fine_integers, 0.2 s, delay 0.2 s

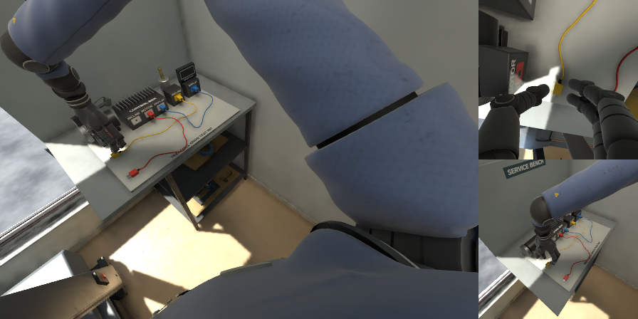R 760 237 69, -4 1 -100, -78 -63 2, 32, tips 0 -28 177, 15 27 178, -15 27 178. Base. Camera 126 -30 597, 57 -24 -79, -38 -92 0
75951,23653,6894,28244,-13528,-572,3196,0,-2778,17695,1517,2655,17827,-1517,2682,17787,0,0,0

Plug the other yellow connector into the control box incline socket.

75911,23542,6076,28188,-13654,-590,3190,0,-2858,17703,1517,2645,17833,-1517,2742,17793,3,-6,-4
